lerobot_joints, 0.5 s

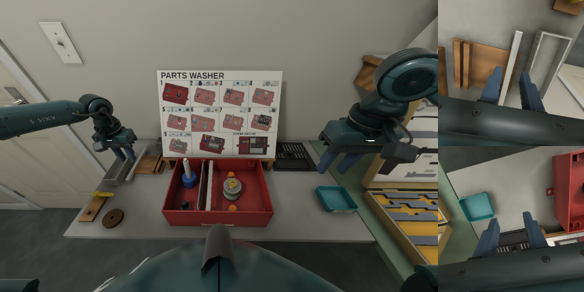R joints 119 69 -103 128 106 -96 59, 339 -270 203, 1 -1 -100, 2 100 -1, 37. L joints 101 57 -112 91 -84 77 -149, 491 340 76, 1 -1 -100, 1 100 -1, 28. Torso joints 363. Base. Head 0 42. Camera 113 0 478, 74 0 -67, 0 -100 0
{"right_j1.pos": 119.0, "right_j2.pos": 69.2, "right_j3.pos": -102.5, "right_j4.pos": 127.7, "right_j5.pos": 106.4, "right_j6.pos": -95.6, "right_j7.pos": 59.3, "right_grip.pos": 34, "left_j1.pos": 101.1, "left_j2.pos": 57.4, "left_j3.pos": -111.8, "left_j4.pos": 91.1, "left_j5.pos": -83.9, "left_j6.pos": 77.1, "left_j7.pos": -148.8, "left_grip.pos": 25, "t1.pos": 363.1, "forward.pos": 0.0, "left.pos": 0.0, "turn_left.pos": 0.0, "pan.pos": 0.0, "tilt.pos": 42.1}

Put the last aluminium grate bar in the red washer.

{"right_j1.pos": 119.0, "right_j2.pos": 69.2, "right_j3.pos": -102.6, "right_j4.pos": 127.7, "right_j5.pos": 106.4, "right_j6.pos": -95.6, "right_j7.pos": 59.3, "right_grip.pos": 34, "left_j1.pos": 95.9, "left_j2.pos": 55.4, "left_j3.pos": -115.0, "left_j4.pos": 88.6, "left_j5.pos": -85.8, "left_j6.pos": 69.4, "left_j7.pos": -148.9, "left_grip.pos": 25, "t1.pos": 363.3, "forward.pos": -0.2, "left.pos": 0.1, "turn_left.pos": 0.0, "pan.pos": 0.0, "tilt.pos": 42.1}
